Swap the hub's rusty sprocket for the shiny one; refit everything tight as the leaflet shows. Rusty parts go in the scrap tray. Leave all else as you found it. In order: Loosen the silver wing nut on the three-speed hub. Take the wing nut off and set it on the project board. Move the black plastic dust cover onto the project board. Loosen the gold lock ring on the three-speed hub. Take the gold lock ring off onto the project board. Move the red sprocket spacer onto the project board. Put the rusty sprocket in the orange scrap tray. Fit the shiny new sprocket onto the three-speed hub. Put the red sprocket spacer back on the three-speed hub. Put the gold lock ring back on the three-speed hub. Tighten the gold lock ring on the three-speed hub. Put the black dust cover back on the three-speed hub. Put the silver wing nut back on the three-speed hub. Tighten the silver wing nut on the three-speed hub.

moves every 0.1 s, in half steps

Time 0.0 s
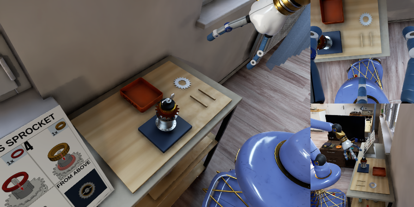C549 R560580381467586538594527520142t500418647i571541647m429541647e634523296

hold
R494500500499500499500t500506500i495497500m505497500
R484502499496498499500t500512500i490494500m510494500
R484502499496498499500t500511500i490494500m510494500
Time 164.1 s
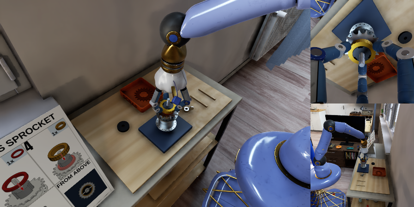C549 R513621357501600501413500550045t500469646i526514646m474516646e585525339

R501500499497602500500i484494494m514489494
R500500500499600499500
R500500500500600500500
R501500499500602500500
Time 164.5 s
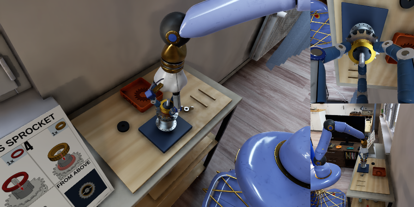C549 R513621357501600500472500596045t500469646i526515646m473516646e584525336

R501500499500602500500
R500500500500602500500e498498496
R501500499500602500500
R501500499500602500500
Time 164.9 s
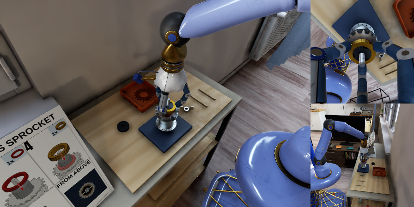C549 R513621357501600500548499588045t500470646i526515646m473516646e583524334

R500500497500602500500
R500500500499602501500
R500500500499594501500t500508497i488494496m511492496
R500500497500556500500t500503499i496498499m504497499
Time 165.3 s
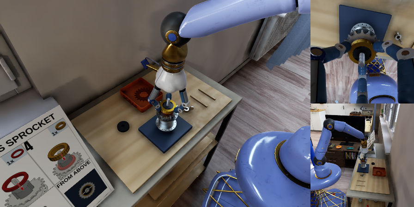C549 R514621357500600500593500536045t500469646i526515646m474516646e583524332

R499500499500514500500t500499500i500501500m500501500
R499500499500482500500t500499500i500501500m498500500
R500502500500460500500t500498500i501501500m498500500
R500502500500432500500t500498500i501500500m498501500
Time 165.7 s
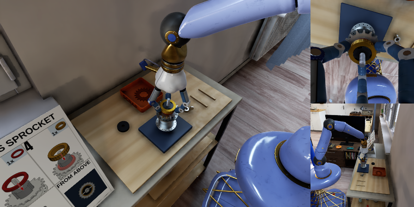C549 R514621357501600500585500553050t500467646i528517647m471517646e583524332

R500500500501406501500t500497500i503500500m497502500
R500498500501394501500m498501500
R500498500500392500500t500498500i502501500
R500500500500392500500i502501500m499500500
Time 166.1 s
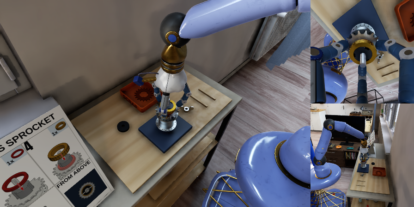C549 R513621357501600500522500598055t500464646i531518647m469518646e583524334

R501500501500392500500t500499500
R501500501500392500500
R499500501500392500500
R500498500500392500500
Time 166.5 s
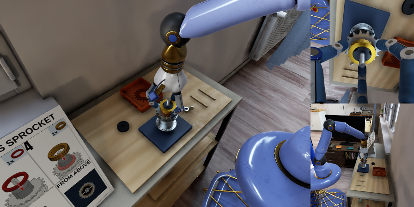C549 R513621357501600500443500582057t500464646i532518647m469518646e584524336

R500498500500392500500e508502518
R500500500501392501500
R500500500500394500500
R501500499500394500500
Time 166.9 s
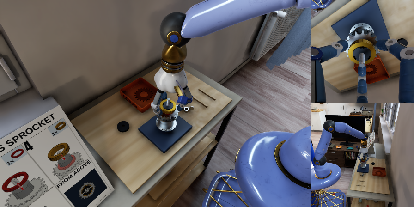C549 R513621357501600500401501515057t500464646i532518647m469518646e585525340

R500500500500392500500
R500500500500392500500
R500500500500392500500
R500500500500392500500
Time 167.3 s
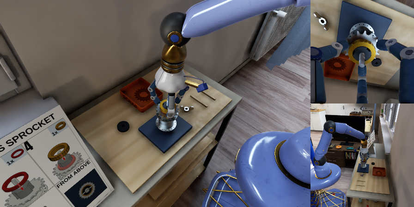C549 R514621357501600500422501438057t500464646i532518647m469518646e586525343

R500500500500392500500
R500500500501392501500e508506524
R500498500501394501500
R501498501500394500500
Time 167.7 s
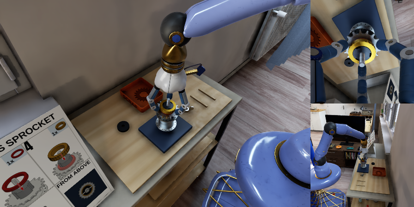C549 R513621357500600501491501400057t500464646i532518647m469518646e587527348

R500500500500392500500
R500500500500392500500
R500500500500392500500
R500500500500394500500
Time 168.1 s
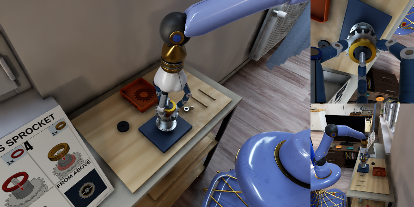C549 R513621357501600500567500426057t500463646i532518647m469518646e588529353

R503500500499400501500
R500498500499438501500
R500500500501478501500
hold
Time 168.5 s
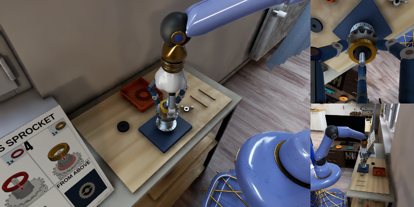C549 R513621357500600500590500457057t500464646i532518647m469518646e589530357

hold
R500498500500504500500t500502500i497499500m502499500
Rt500504500i496498500m504498500
R500500500500504500500t500504500i496497500
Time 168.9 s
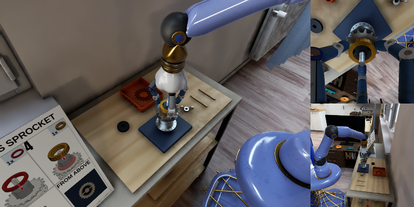C549 R513621357500600501589500455051t500466646i529517647m471517646e589530357

R501500501500506500500t500504500i496497500m504498500
R500500500500510500500t500504500i496498500m504498500
R500500500499518499500t500504499i494497498m505497498
R500500500499550499500t500509497i488494495m511493496
